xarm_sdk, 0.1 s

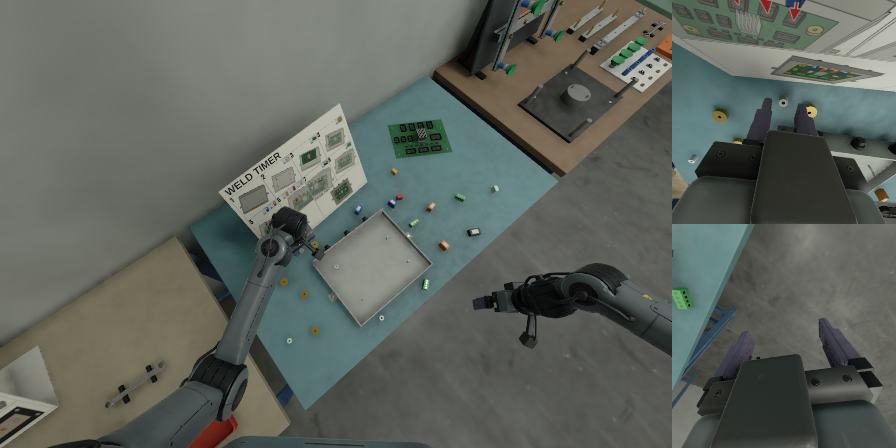R 292 -438 936, 0 0 -100, 0 -100 0, 94. L 451 122 894, 0 0 -100, 65 -76 0, 34. Base. Camera 216 2 1714, 36 1 -93, 3 -100 0
right.set_servo_cartesian([291.9, -438.4, 936.4, -180.0, 0.0, 0.0])
right.set_gripper_position(850)
left.set_servo_cartesian([450.8, 122.3, 894.3, -179.8, -0.1, 40.4])
left.set_gripper_position(310)
base.move(0.0, 0.0, 0.0)

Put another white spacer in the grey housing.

right.set_servo_cartesian([291.6, -438.4, 936.4, -180.0, 0.0, 0.0])
left.set_servo_cartesian([450.8, 122.3, 878.6, -179.8, -0.1, 40.3])
left.set_gripper_position(192)
base.move(0.1, 0.0, 0.0)
